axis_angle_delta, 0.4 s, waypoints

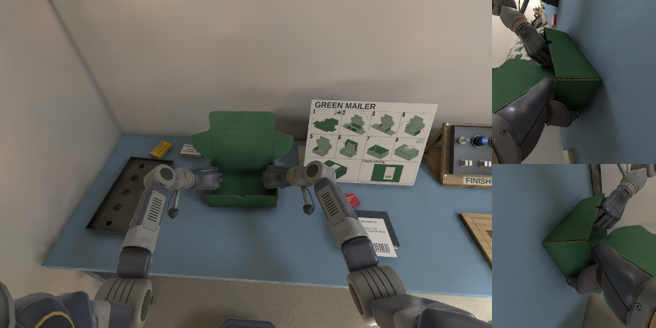R 616 -61 823, 58 3 -81, -9 100 -3, 4, tips 15 34 124, 21 53 126, 4 53 125, -12 52 121, -27 51 109. L 598 168 822, 60 5 -80, -7 100 1, 4, tips 16 -41 123, 21 -60 124, 4 -61 126, -13 -61 121, -27 -61 109. Base. Camera 113 5 1502, 65 4 -76, 6 -100 0

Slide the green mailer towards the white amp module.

right position: -2.0 -0.1 0.7; rotation: 0.00 0.02 -1.00 3.0; gripper: 0.0; thumb: 0.0 -0.1 0.0; index: 0.0 0.1 0.0; middle: 0.0 0.1 0.0; ring: 0.0 0.1 0.0; little: 0.0 0.1 0.0
left position: -0.8 0.0 -0.7; rotation: -0.15 -0.16 -0.98 3.1; gripper: 0.0; thumb: 0.5 -3.5 -2.1; index: -0.1 1.8 -0.7; middle: 0.1 1.4 -0.7; ring: 0.0 0.5 -0.2; little: 0.0 0.2 0.0
base: 0.0 0.0 0.0
